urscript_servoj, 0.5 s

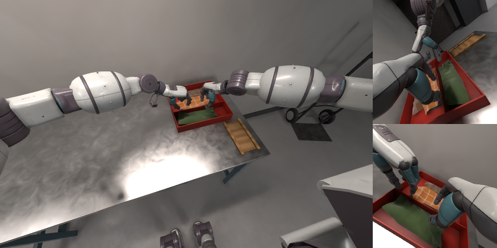R joints 85 67 -88 114 47 -41 58, 672 -260 116, 3 21 -98, 99 15 6, 23, tips 21 28 153, 22 88 155, 8 55 93. L joints 94 29 -96 92 103 -30 -40, 683 -131 116, 10 -24 -97, -5 97 -24, 22, tips 22 -28 153, 22 -88 155, 9 -54 92. Torso joints 512. Base. Head -14 54. Camera 163 -18 673, 56 -14 -81, -25 -97 0
servoj([1.4882, 1.1738, -1.5315, 1.9867, 0.8262, -0.7104, 1.0150]) # right
rq_move(206) # right
set_thumb([0.021, 0.028, 0.153]) # right
set_index([0.022, 0.088, 0.155]) # right
set_middle([0.008, 0.055, 0.093]) # right
servoj([1.6422, 0.5048, -1.6840, 1.6122, 1.7891, -0.5190, -0.6908]) # left
rq_move(207) # left
set_thumb([0.022, -0.028, 0.153]) # left
set_index([0.022, -0.088, 0.155]) # left
set_middle([0.009, -0.054, 0.092]) # left
set_torso([0.512])
set_base([0.000, 0.000, 0.0000])
set_head([-0.2502, 0.9511])

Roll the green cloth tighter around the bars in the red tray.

servoj([1.6320, 1.1670, -1.5825, 1.9173, 1.2169, -0.8621, 0.6949]) # right
rq_move(205) # right
servoj([1.6724, 0.5071, -1.6558, 1.5783, 1.9051, -0.6590, -0.6430]) # left
rq_move(204) # left
set_thumb([0.022, -0.027, 0.153]) # left
set_head([-0.2481, 0.9511])
